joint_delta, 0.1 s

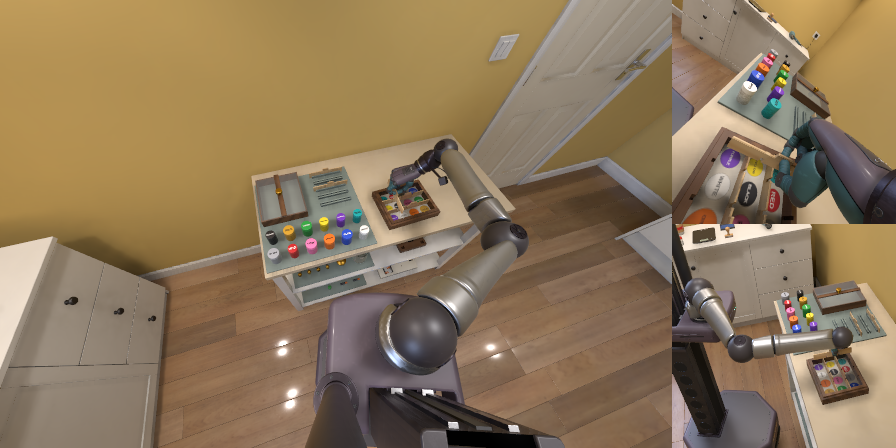R joints 49 100 94 62 -57 88 -90, 592 -57 96, -1 11 -99, -18 98 11, 0, tips 16 38 106, 19 52 109, 6 45 63, -10 43 56, -22 42 51. Torso joints 741. Base. Camera 11 155 811, 51 2 -86, 4 -100 0

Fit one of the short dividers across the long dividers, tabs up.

R486511496461492531444501t505522485i506480483m500500501r500500500l500500500 T501 B500500500
